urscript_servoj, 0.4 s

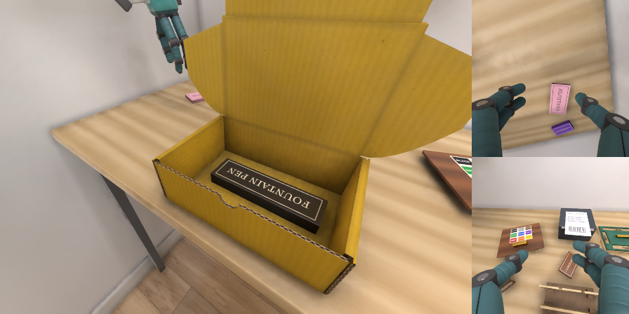R joints 8 35 14 140 36 -79 104, 445 -319 951, 81 13 -58, 15 -99 -1, 69, tips 0 -44 145, 12 43 147, -12 42 146. L joints 58 74 -37 80 83 -90 -97, 520 449 918, 8 -4 -100, 39 92 -1, 78, tips 0 48 146, 12 -46 147, -12 -47 146. Torso joints 468. Base. Head 34 39. Camera 179 48 1029, 65 43 -63, 55 -83 0
servoj([0.1362, 0.6121, 0.2515, 2.4390, 0.6203, -1.3753, 1.8118]) # right
rq_move(115) # right
set_thumb([0.000, -0.044, 0.145]) # right
set_index([0.012, 0.043, 0.147]) # right
set_middle([-0.012, 0.042, 0.146]) # right
servoj([1.0099, 1.2849, -0.6480, 1.3891, 1.4411, -1.5679, -1.6969]) # left
rq_move(98) # left
set_thumb([0.000, 0.048, 0.146]) # left
set_index([0.012, -0.046, 0.147]) # left
set_middle([-0.012, -0.047, 0.146]) # left
set_torso([0.468])
set_base([0.000, 0.000, 0.0000])
set_head([0.5882, 0.6817])

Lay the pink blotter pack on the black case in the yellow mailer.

set_middle([-0.012, 0.043, 0.146]) # right
servoj([0.8958, 1.2963, -0.6445, 1.4612, 1.4247, -1.4757, -1.6687]) # left
rq_move(97) # left
set_index([0.012, -0.047, 0.147]) # left
set_head([0.5885, 0.6796])
